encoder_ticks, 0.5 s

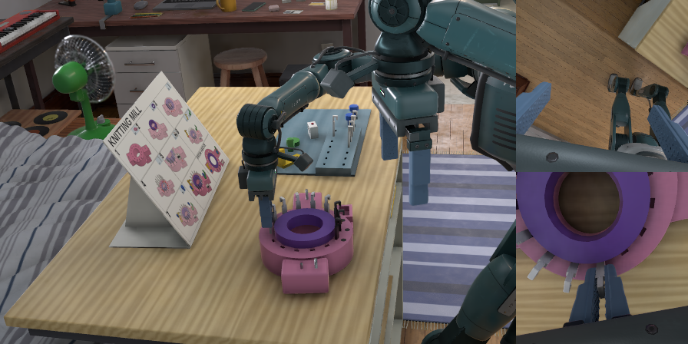R joints 82 23 -84 78 -98 92 -114, 532 -101 83, 1 0 -100, 20 98 0, 8. L joints 151 56 -121 94 -57 110 -145, 387 331 388, 0 0 -100, 0 -100 0, 110. Torso joints 386. Base. Camera 608 1077 800, -5 -89 -46, -99 11 -10
2984,2314,1098,2939,933,3091,747,8,3771,2683,672,3114,1404,3301,395,110,386,0,0,2048

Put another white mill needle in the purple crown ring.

2975,2313,1093,2937,926,3081,746,5,3771,2683,672,3114,1404,3301,395,110,386,0,0,2048
